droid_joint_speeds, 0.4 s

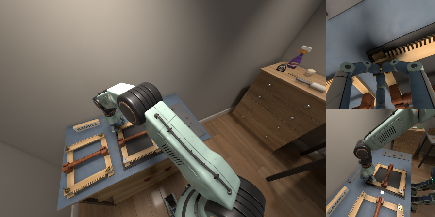R joints -26 52 66 -4 55 171, 558 276 49, 0 0 -100, -81 -59 0, 9, tips 0 -11 131, 12 4 132, -11 6 133. Torso joints 281. Base. Camera 44 177 710, 61 -28 -74, -42 -91 0

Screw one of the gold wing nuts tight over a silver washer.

[0.00, 0.00, 0.00, 0.00, 0.00, -0.33, 0.81, 0.000, -0.037, 0.004, 0.038, 0.015, 0.004, -0.037, 0.023, 0.006, 0.000, 0.000, 0.000, 0.000]
